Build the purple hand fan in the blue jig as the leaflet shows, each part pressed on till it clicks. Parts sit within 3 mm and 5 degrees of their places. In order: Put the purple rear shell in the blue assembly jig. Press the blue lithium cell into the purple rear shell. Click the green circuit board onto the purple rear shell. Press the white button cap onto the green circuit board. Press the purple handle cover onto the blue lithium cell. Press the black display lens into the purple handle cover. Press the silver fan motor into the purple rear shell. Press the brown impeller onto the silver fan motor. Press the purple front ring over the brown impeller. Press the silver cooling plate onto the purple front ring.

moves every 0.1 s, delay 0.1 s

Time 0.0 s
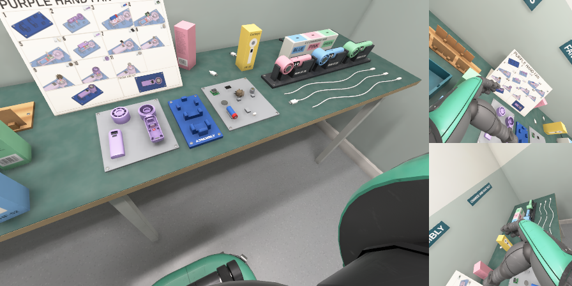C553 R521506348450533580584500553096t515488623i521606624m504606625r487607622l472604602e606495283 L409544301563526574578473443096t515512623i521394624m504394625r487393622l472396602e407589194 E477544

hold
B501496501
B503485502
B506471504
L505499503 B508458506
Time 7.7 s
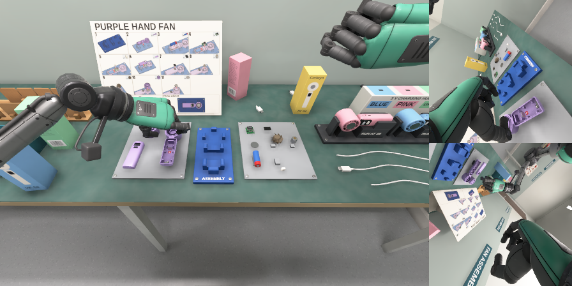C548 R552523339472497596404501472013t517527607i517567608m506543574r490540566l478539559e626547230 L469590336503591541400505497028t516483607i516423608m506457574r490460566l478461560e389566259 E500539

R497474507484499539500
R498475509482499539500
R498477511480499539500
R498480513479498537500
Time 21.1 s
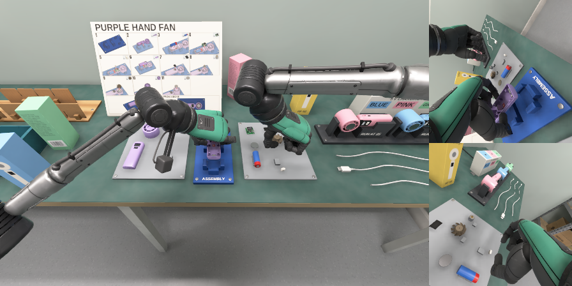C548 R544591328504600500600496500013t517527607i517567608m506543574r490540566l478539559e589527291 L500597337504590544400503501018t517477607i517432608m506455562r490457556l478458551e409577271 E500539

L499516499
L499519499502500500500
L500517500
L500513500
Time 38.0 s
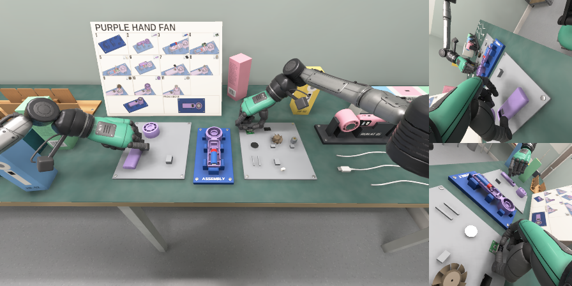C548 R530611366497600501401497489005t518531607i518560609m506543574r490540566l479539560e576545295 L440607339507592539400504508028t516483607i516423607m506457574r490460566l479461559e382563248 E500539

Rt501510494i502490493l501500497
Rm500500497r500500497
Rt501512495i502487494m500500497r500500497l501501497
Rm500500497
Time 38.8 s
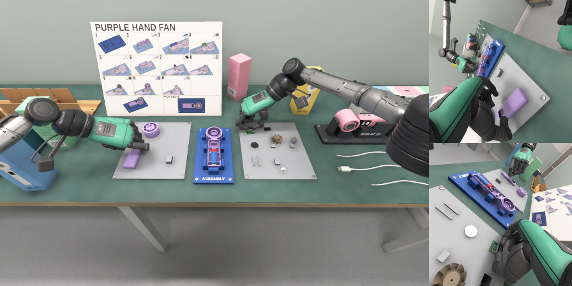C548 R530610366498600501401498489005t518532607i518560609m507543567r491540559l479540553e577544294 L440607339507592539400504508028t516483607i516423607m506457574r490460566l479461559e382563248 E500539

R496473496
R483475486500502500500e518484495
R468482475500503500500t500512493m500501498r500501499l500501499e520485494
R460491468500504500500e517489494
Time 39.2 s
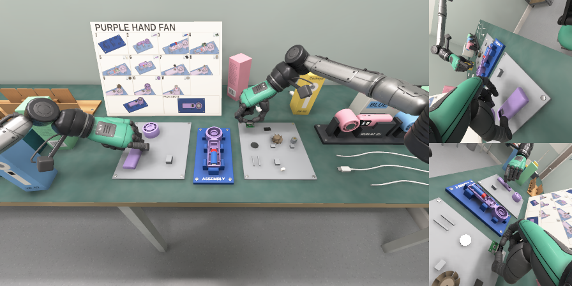C548 R525601363498600501400498491005t518532607i518560609m507543564r490541557l479541552e584538293 L440607339507592539400504508028t516483607i516423607m506457574r490460566l479461559e382563248 E500539

R458497467499506501500e512492495
R459499468499506501500m500501500r500502499e506493498
R462500471500504501500e501493500
R471500477
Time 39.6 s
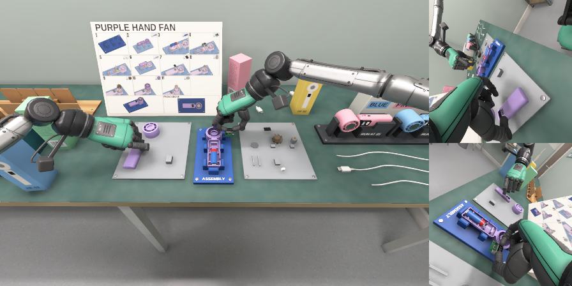C548 R507599349498600501400498499006t518532607i518560609m507545563r490542556l478542551e587535292 L440607339507592539400504508028t516483607i516423607m506457574r490460566l479461559e382563248 E500539

R480499485500501500500
R490499492
hold
hold
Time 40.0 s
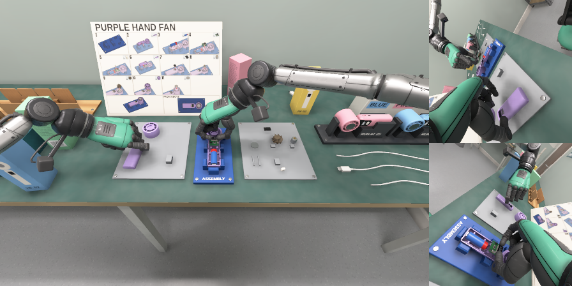C548 R500599344498600501400498500006t518532607i518560609m507545563r490543556l478542551e586533292 L440607339507592539400504508028t516483607i516423607m506457574r490460566l479461559e382563248 E500539

hold
R500505501500499501500
R500509502500498500500
R500510502500498500500
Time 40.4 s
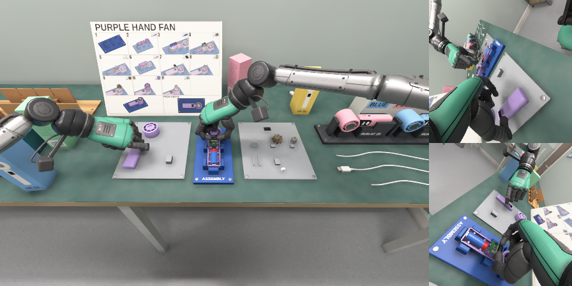C548 R500601344497600501400497500006t518532607i518560609m507545563r490543556l478542551e585535292 L440607339507592539400504508028t516483607i516423607m506457574r490460566l479461559e382563248 E500539

R499508501
R500509500
R500512500
R500515500
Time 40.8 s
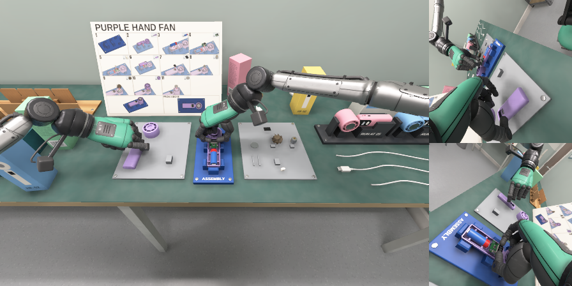C548 R500603345497600502400497498006t518532606i518560608m507545563r490543556l478542551e584537293 L440607339507592539400504508028t516483607i516423607m506457574r490460566l479461559e382563249 E500539

R500517499
R501515499
hold
hold
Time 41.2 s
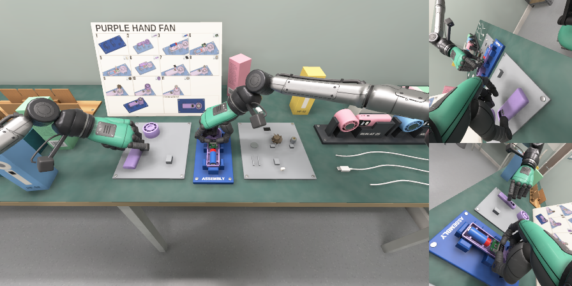C548 R499604346496600502400496498006t518532605i518561607m507545563r490543556l478542551e584538293 L440607339507592539400504508028t516483607i516423607m506457574r490460566l479461559e382563249 E500539

R501510499t501508497i502490496
R501507499t500503499i500496499
R501503499t500499500i500501500
R501500499i500500501
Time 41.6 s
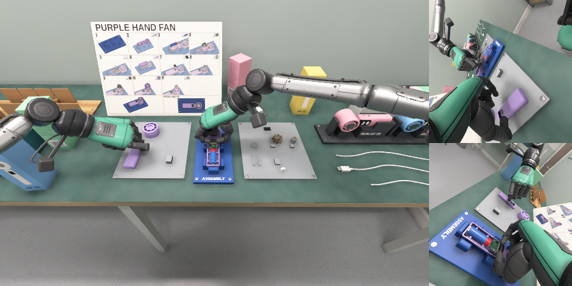C548 R500604345497600502400497498006t518532605i518561607m507545563r490543556l478542551e584538293 L440607339507592539400504508028t516483607i516423607m506457574r490460566l479461559e382563248 E500539

R501499499t500498500i500501500
Rt500498500i500502500
Rt500496500i500504500
Rt500497500
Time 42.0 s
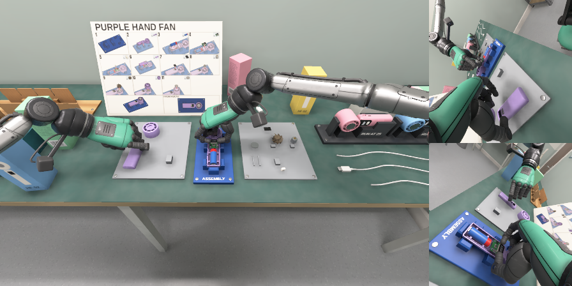C548 R500604344497600501400497498011t518529605i518564607m507545563r490543556l478542551e585537292 L440607339507592539400504508028t516483607i516423607m506457574r490460566l479461559e382563248 E500539

hold
R500499500i499501500m500499505r500499502l501498502e499496501
R500494500t499500501m500498507r500498506l500498506
R502488499t500502501i500497500m500499510r500498510l500498508
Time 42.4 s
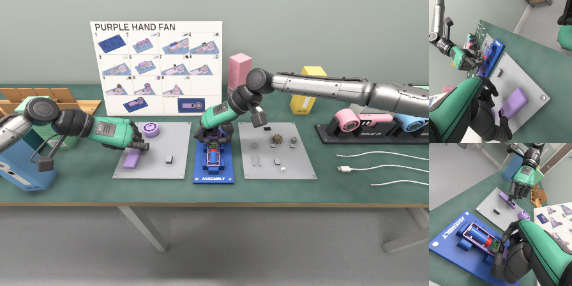C548 R500603344497600501400497498013t518527606i517566608m507544567r490541559l479540554e585536293 L440607339507592539400504508028t516483607i516423607m506456574r490460566l479461559e382563248 E500539

R514487494500505500500t500504501i501496500
R528489490500511500500t500502500i500499500
R537493487500520501500t500505498i501496498m500500499r500500499l501500499e541484475
R539498486500528502500t500502500i500499500m500500501r500499500l501500500e541480470
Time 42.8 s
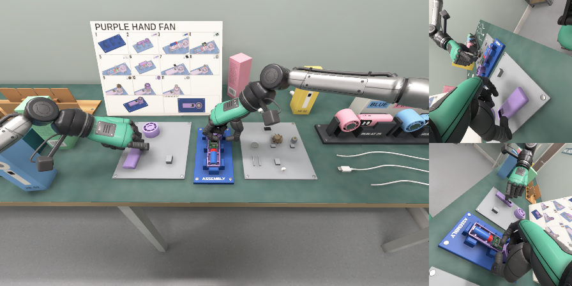C548 R510599341497600502401497515007t518531606i518563607m507544573r490540566l478539559e597531286 L440607339507592539400504508028t516483607i516423607m506456574r490460566l479461559e382563248 E500539

R534500487500532502500t500502499i500496499m499500500r500500499
R527499488500533502500t500499501i500501501m500500501r500500501l500500501
R522500489499532502500t500501499i500498499e521491477
R520500491500531502500t500499501i500501501e520503478
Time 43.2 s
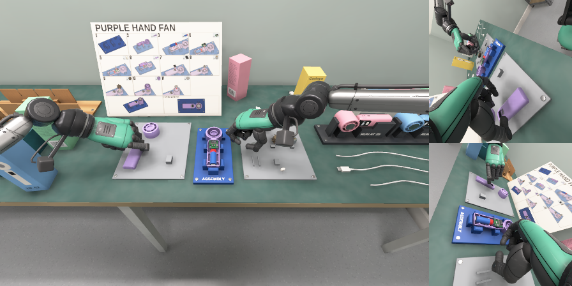C548 R523599336495600505419494559005t518532606i518561607m506543574r490540566l479539559e609524274 L440607339507592539400504508028t516483607i516423607m506457574r490460566l479461559e382563248 E500539

R522501492500532501500
R524499492501534501500t500499501
R527500491502535501500
R531501489502535501500
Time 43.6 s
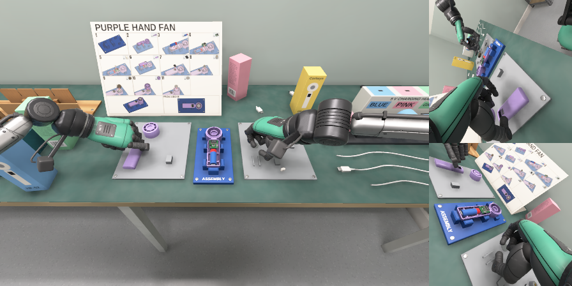C548 R533599332496600509457491590006t518532606i518562608m507543574r490540566l479539560e617529265 L440607339507592539400504508028t516483607i516423607m506456574r490460566l479461559e382563248 E500539

R535505488501530500500
R537511488501523500500
R529517490501514500500e508505483
R517519494500507499500
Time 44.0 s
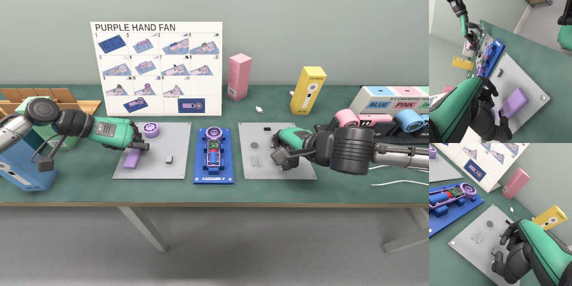C548 R547603327498599512490488599006t518532607i518562608m507543574r490540566l479539560e622533256 L440607339507592539400504508028t516483607i516423607m506456574r490460566l479461559e382563248 E500539

R507513498
hold
hold
hold
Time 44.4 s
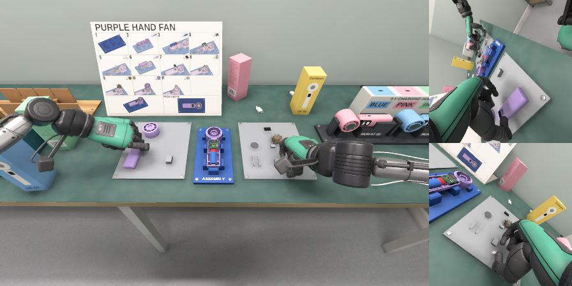C548 R549607326500599512492488599006t518532607i518562608m507543574r490540566l479539560e622533256 L440607339507592539400504508028t516483607i516423607m506456574r490460566l479461559e382563248 E500539

R501504499500501499500
R501509499499502499500
R501511499
R500510500t500503500i500497500
R500507500t500505500i500495500
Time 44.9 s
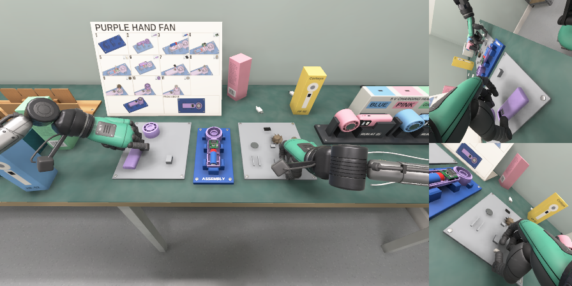C548 R550610326501599511494489599006t518532607i518562608m507543574r490540566l479539560e621535257 L440607339507592539400504508028t516483607i516423607m506456574r490460566l479461559e382563248 E500539

R500504500
R500502500i501495500
Ri501495500
Rt500501500i501495500
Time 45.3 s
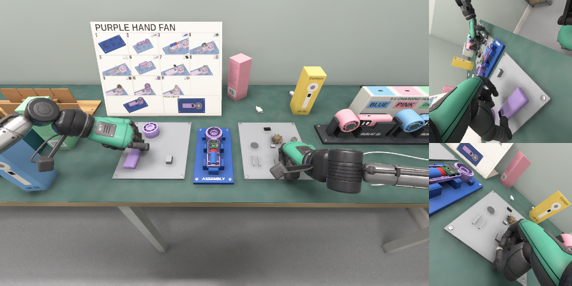C548 R550612326501599511494489599000t518537607i519556608m507543574r490540566l479539560e621535258 L440607339507592539400504508028t516483607i516423607m506457574r490460566l479461559e382563248 E500539

Rt500498499i500500499
Rt500501498i500499498m500500499r500500499l500500499
Rt500503498i500498498m500500497r500500497l501500497
hold
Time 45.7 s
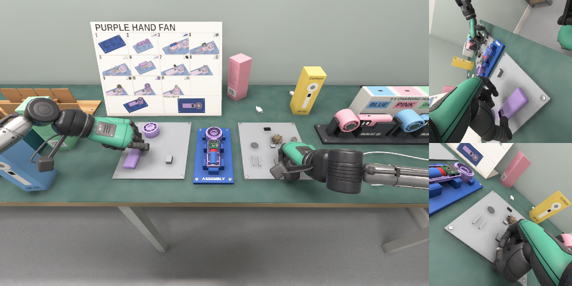C548 R550612326501599511494489599000t518536606i519554607m507544573r490540565l479539559e621535258 L440607339507592539400504508028t516483607i516423607m506457574r490460566l479461559e382563248 E500539

Ri500498500m500500497r500500497l501500497
R500499500m500500497r500500497
R500495500m500500497l500501498
R500489500i501497499m500500497r500501498
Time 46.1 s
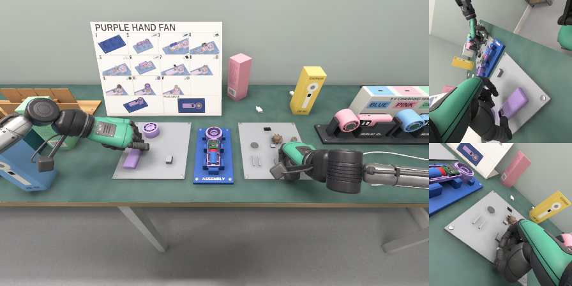C548 R550612326501599511494489599000t517536606i519554608m507544569r490540561l479539555e621535258 L440607339507592539400504508028t516483607i516423607m506457574r490460566l479461559e382563248 E500539

R500479500l500501499
R495471501r499501499l500501499
R478474506500501499500r499501499
R461483512500503499500t501503499i500497498m500501499e476489544
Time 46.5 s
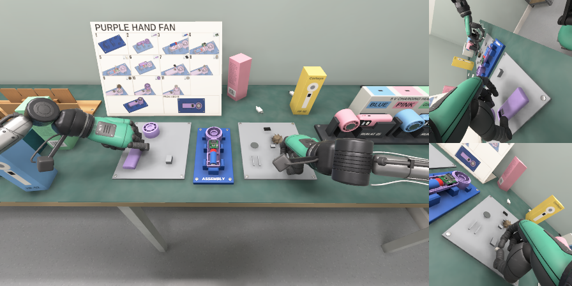C548 R548602327501599511494489599000t518537606i520553608m507544567r490541560l479541554e620532260 L440607339507592539400504508028t516483607i516423607m506456574r490460566l479461559e382563248 E500539

R450492516500504500500r500501499e463492555
R447498517500506500500l500500499e457496554
R447500516500507500500t500503499m500500499r500501498e452501549
R448499515500507500500t500503499i501497499e449503542
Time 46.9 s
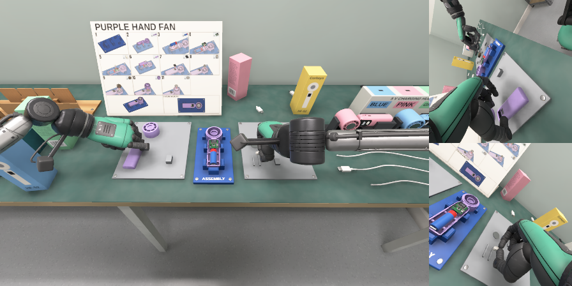C548 R527599333502599511501489599000t518537606i519553607m507545566r490542559l478541553e602530282 L440607339507592539400504508028t516483607i516423607m506456574r490460566l479461559e382563248 E500539

R449499515500505500500i501496498m500500498l500500499e450504534
R453500514500504500500t500504499r500500499e454504526
R463500511t500504498e462503518
R475499508t501505498i501495498r500501499l500501499
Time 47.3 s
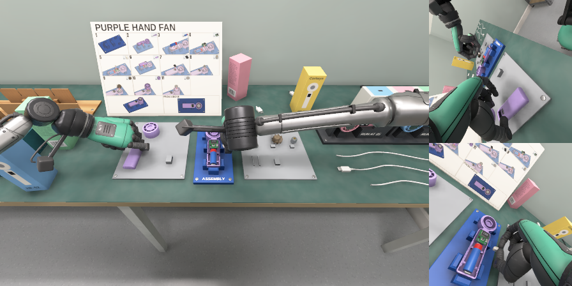C548 R506599340503599510509490599000t518537606i519553608m507545564r490542557l478541552e582532294 L440607339507592539400504508028t516483607i516423607m506456574r490460566l479461559e382563248 E500539

R488499504m500500499r500501499
Rt500504498i500496498
Rt500505498i500496498r500500499
hold
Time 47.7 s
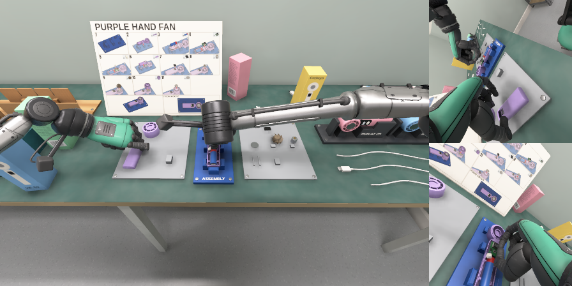C548 R501599341503599510509489599000t518539606i519550607m507545563r490543556l478542551e579532295 L440607339507592539400504508028t516483607i516423607m506457574r490460566l479461559e382563248 E500539

Ri501496498
Rm500501500
Ri501495498
Rt500502499i500498499l501500500
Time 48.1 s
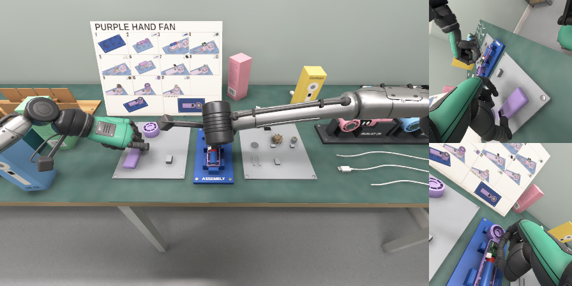C548 R501599341503599510509489599000t517540606i520550607m507545563r490543556l478542551e579532295 L440607339507592539400504508028t516483607i516423607m506457574r490460566l479461559e382563248 E500539

Rt500501499i500499499m500499502r500499502l501499501
Rm500499503r500499503l501499502
Ri500499499m500499504r500499503l501499503
hold
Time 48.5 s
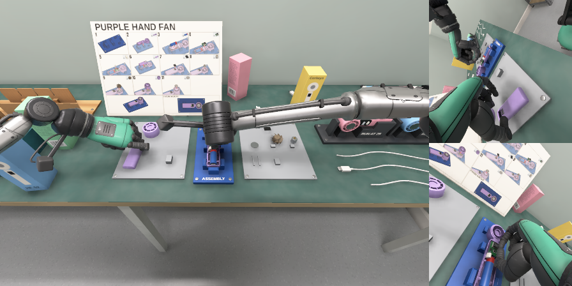C548 R501599341503599510509489599000t517539606i520551607m507544565r490542558l479541553e579532295 L440607339507592539400504508028t516483607i516423607m506457574r490460566l479461559e382563248 E500539

Rr500500501
R498501498499498500500t500499500i500502500m499500502r500500502l500500501
R496502496498495500500t500495500i499507500r500498503l500500502
R496502495496491500500t500492502i498511501m500500502r500498504l500500503
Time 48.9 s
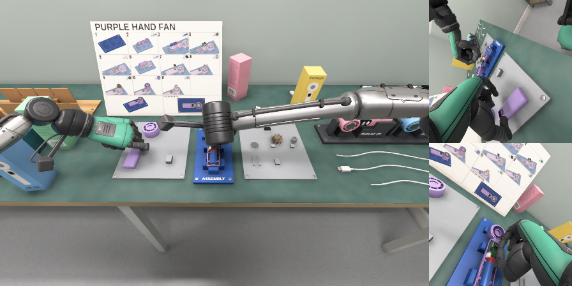C548 R500599341502600510506490599000t517538606i519552607m506544568r490542561l479540555e579532295 L440607339507592539400504508028t516483607i516423607m506457574r490460566l479461559e382563248 E500539

R496502495495488500500t500493501i498510501m500500502r500498504l500500503
R496502495496489500500m500500502r500500502
R496502495497492500500i500502500m500500502r500500502
R497502496498496500500m500500502r500501501l500499501
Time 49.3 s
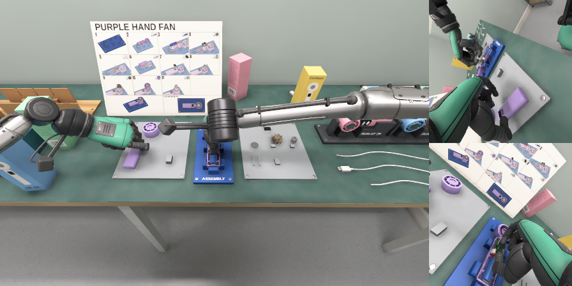C548 R499600339502600504493496600007t517531607i518563608m506544570r490539565l478540558e581532294 L440607339507592539400504508028t516483607i516423607m506456574r490460566l479461559e382563248 E500539

Rt500501500m500500502
Rm500500502
Rm500500502l501499501
hold
R500502500
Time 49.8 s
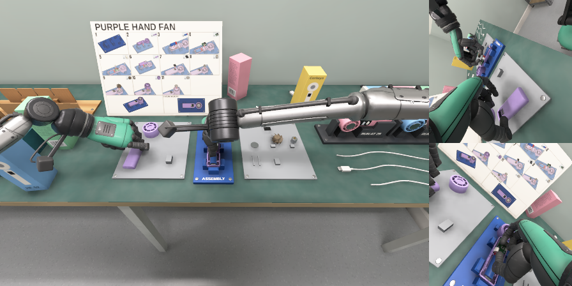C548 R498601338502600502489498599007t517532607i518563608m506544574r490540566l479539560e581532294 L440607339507592539400504508028t516483607i516423607m506457574r490460566l479461559e382563248 E500539

R500506501t500501500i500498500
Rt500504500i500495500
R501501500500500501500
Rt500503500i500496500
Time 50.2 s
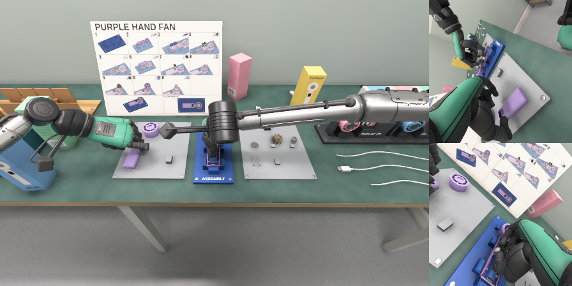C548 R498602338501600502489498599002t517535607i518560608m506544574r490540566l479539560e581533294 L440607339507592539400504508028t516483607i516423607m506457574r490460566l479461559e382563248 E500539

R500500500t500502500i500495500
hold
Rt500497500i500495500
Rt500498499i500499499
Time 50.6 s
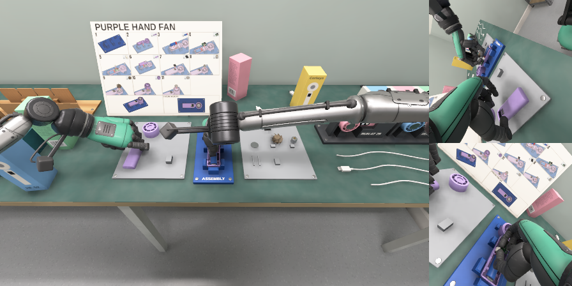C548 R498602338501600502489498599000t517535607i519555609m506544574r490540566l479539560e582533294 L440607339507592539400504508028t516483607i516423607m506456574r490460566l479461559e382563248 E500539

Rt501501498i501497497m500500499r500500499l500501499
Rt501505498i501496497m500500497r500500497l500500497
hold
Rm500500497r500500497l501500497
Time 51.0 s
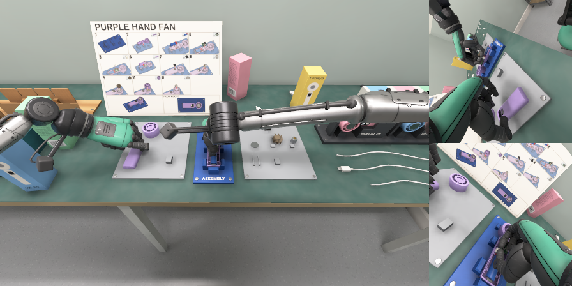C548 R498603338501600502489498599000t518538605i519552606m506544571r490540563l479539557e582533294 L440607339507592539400504508028t516483607i516423607m506457574r490460566l479461559e382563248 E500539

Rt500502499i500498499m500500497r500500497
Ri500498500m500500497l501501498
Rt500502500i500498500m500500497r500500497l500500498
Rt500502500i500498500m500500497l500500498
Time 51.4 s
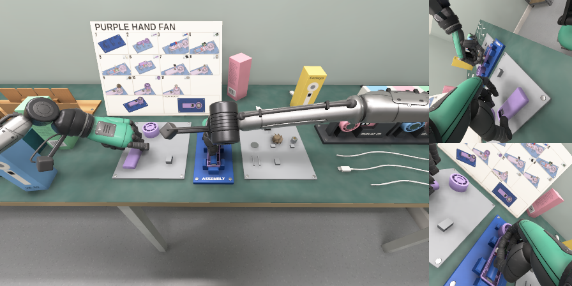C548 R498603338501600502489498599000t518539604i519551606m507544568r491540561l479540555e582533294 L440607339507592539400504508028t516483607i516423607m506456574r490460566l479461559e382563248 E500539

Rt500503499i500497499m500500497r500500497l500500498
Rt500502500i500498500m500500497r499501498l500501498
R500498500t500501500m500501499l500501499
R500496499t500502500r500501500l500501500
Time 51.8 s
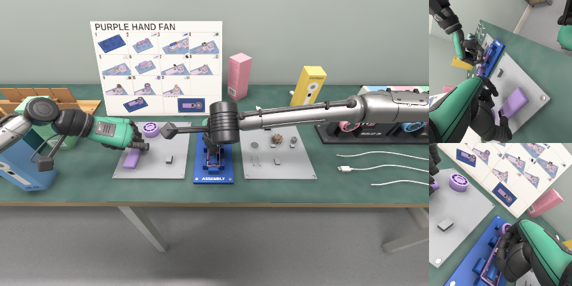C548 R498602338501600502489498599000t518539606i519550607m507544564r490541558l479540552e582533294 L440607339507592539400504508028t516483607i516423607m506457574r490460566l479461559e382563248 E500539

R500495499t500500499i500501500m500500502r500500501l500500501
R500495499t500496500i499507500m500498504r500498503l500499502
Rt500493502i499511500m500499508r500499506l500500504
Rt500494501i499510500l500499504
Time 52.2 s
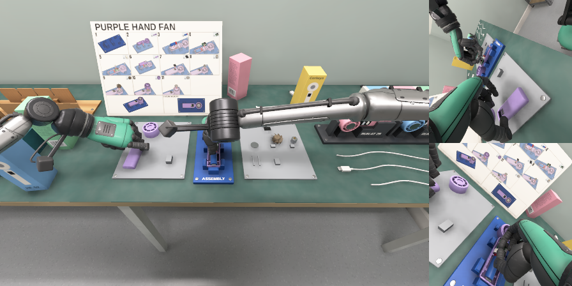C548 R498601338501600502489498599000t518535606i519557607m507543569r490539561l478540555e582533294 L440607339507592539400504508028t516483607i516423607m506457574r490460566l479461559e382563248 E500539

Rm499501504
Rm499500502r500500502l500500502
Rt500499500r500500502
Rm500500501l501500502
hold
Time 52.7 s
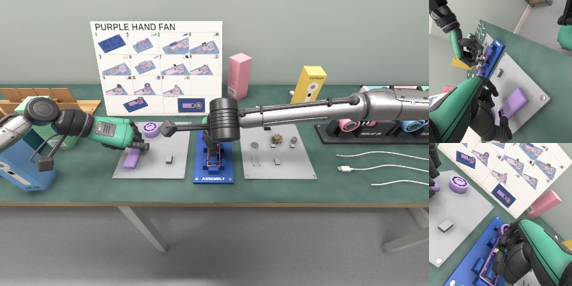C548 R498601338501600502489498599007t518531606i518563607m506543574r490540566l479539559e582533294 L440607339507592539400504508028t516483607i516423607m506456574r490460566l479461559e382563248 E500539

hold
R501500499502502500500t500501500
R501500498504504500500t500503499i500497499m500500498r500501498l500500499e497498501
R500501498507507500500t500501500i500499500m501500500r500501500l500500501
R500500498508508500500t500503499i500498499m500500499r500500499l500500499
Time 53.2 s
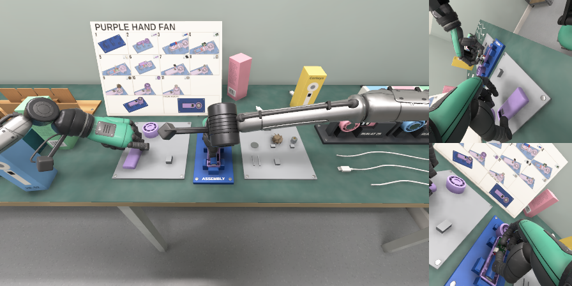C548 R498601338501600508495492600004t518533606i518561607m506543573r490541565l479539559e581533294 L440607339507592539400504508028t516483607i516423607m506457574r490460566l479461559e382563248 E500539

R500502498507507500500t500503499i500498499m500500497r500500497l500500497
R500503499505505500500t500499500i500500501m500500501r500500501l500500501
R500505499t500501500i500498500m500500501r499500500l501500500
R500505500t500498501i500501501m500500502r500500502l500500502
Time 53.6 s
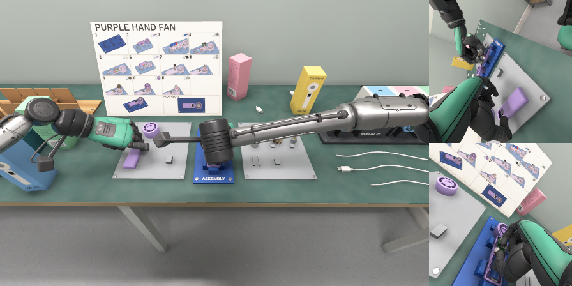C548 R498602337502599516502484599003t518534606i518560607m506543573r490540565l479539559e578534295 L440607339507592539400504508028t516483607i516423607m506457574r490460566l479461559e382563248 E500539

Rm500500501r500500501
R500501500
Rt500502500i500498500r500500501
Rt500504500i500495500
Rt500504500
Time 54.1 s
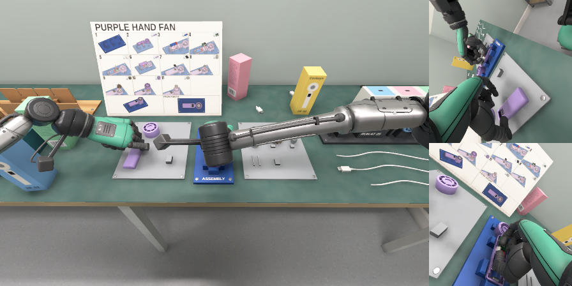C548 R498603338502599515502484599002t518534606i518560608m507543574r490540566l478539559e578535295 L440607339507592539400504508028t516483607i516423607m506457574r490460566l479461559e382563248 E500539

Ri501495500
Rt500497500i500499500
Rt500499499i500498499m500500499r500500499l501500499
Rt500501498i500497498m500500497r500500497l501500497
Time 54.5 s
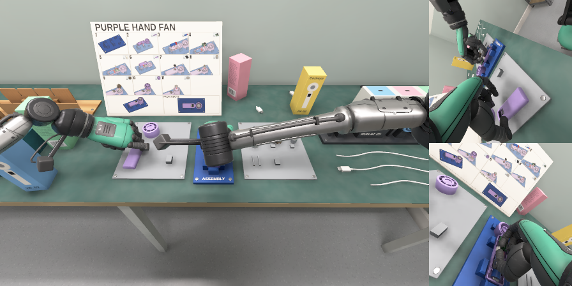C548 R498603338502599515502484599000t518535606i519556608m507543574r490540566l478539559e578535295 L440607339507592539400504508028t516483607i516423607m506457574r490460566l479461559e382563248 E500539

Rm500500497
Rt500503499m500500497r500500497l500500497
Rt500502500m500500497r500500497
Rm500500497l500501498
